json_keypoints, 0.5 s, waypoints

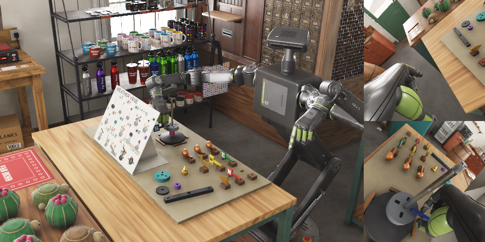R 534 -306 99, 3 4 -100, 21 98 5, 5, tips 15 32 124, 15 61 125, 6 43 74, -10 39 65, -21 39 59. L 372 414 273, 0 0 -100, -100 0 0, 72, tips 15 12 123, 15 -106 124, 6 -43 74, -10 -40 66, -22 -39 60. Base. Camera 1507 1309 1008, -50 -75 -42, -83 56 0
{"right": {"points": [530.3, -310.9, 219.1, 531.6, -318.0, 98.6, 536.8, -293.6, 99.8], "thumb": [15.1, 32.5, 124.0], "index": [15.5, 61.4, 125.3], "middle": [6.0, 43.5, 74.1], "ring": [-9.7, 39.5, 65.5], "little": [-21.1, 39.2, 59.3]}, "left": {"points": [372.1, 414.5, 392.9, 326.0, 414.3, 273.0, 417.8, 414.3, 272.8], "thumb": [15.1, 12.3, 123.0], "index": [15.4, -105.5, 123.8], "middle": [6.2, -43.4, 74.3], "ring": [-9.8, -40.4, 66.3], "little": [-21.5, -38.6, 59.9]}, "base": [0.0, 0.0, 0.000]}

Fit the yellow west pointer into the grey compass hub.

{"right": {"points": [529.3, -310.8, 237.9, 530.2, -319.8, 117.4, 536.2, -291.5, 118.8], "thumb": [15.0, 30.0, 124.0], "index": [15.5, 64.4, 125.3], "middle": [6.0, 43.5, 74.3], "ring": [-9.7, 40.5, 65.9], "little": [-20.7, 39.3, 59.3]}, "left": {"points": [372.2, 414.6, 392.8, 326.2, 414.3, 272.9, 417.8, 414.4, 272.7], "thumb": [15.0, 11.9, 123.1], "index": [15.5, -105.6, 124.1], "middle": [6.0, -43.2, 75.0], "ring": [-9.8, -40.5, 66.1], "little": [-21.3, -38.6, 59.9]}, "base": [0.0, -0.1, 0.000]}
